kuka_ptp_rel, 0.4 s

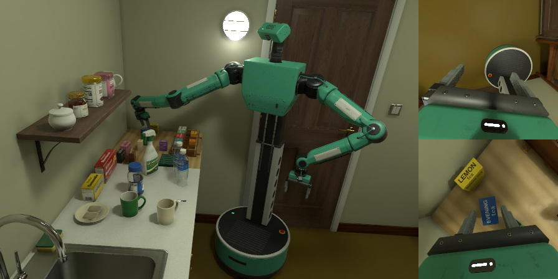R joints 59 38 111 55 90 77 95, 215 -857 997, -33 6 -94, 17 98 0, 59. L joints 53 60 -116 119 -144 55 -98, 290 299 882, 0 0 -100, 0 -100 0, 110. Torso joints 891. Base. Camera 1778 488 1804, -81 -42 -41, -48 87 6

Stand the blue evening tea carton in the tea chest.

R: PTP_REL {A1 -2.91, A2 0.56, A3 2.31, A4 -3.84, A5 0.59, A6 -1.57, A7 2.53}
L: PTP_REL {A1 0.00, A2 0.01, A3 -0.01, A4 -0.05, A5 0.02, A6 -0.06, A7 -0.04}
